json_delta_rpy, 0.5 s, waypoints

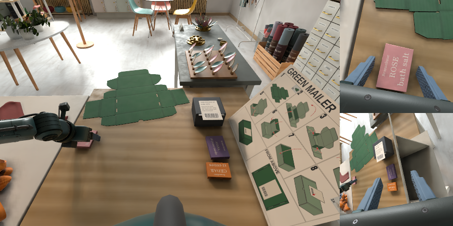R 392 -414 295, 56 42 -72, 1 -87 -50, 56. L 518 323 16, 50 -2 -86, -4 -100 0, 81. Base. Head 0 43. Camera 112 0 527, 73 0 -68, 0 -100 0

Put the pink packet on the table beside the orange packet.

{"right": {"position": {"x": 0.0, "y": 0.0, "z": -0.1}, "rotation": {"roll": 0.2, "pitch": 0.0, "yaw": 0.4}}, "left": {"position": {"x": -0.1, "y": 0.1, "z": 0.7}, "rotation": {"roll": 0.0, "pitch": -0.1, "yaw": 0.0}, "grip": 0.45}, "base": {"forward": 0.0, "left": -0.2, "turn_left": 0.0}}
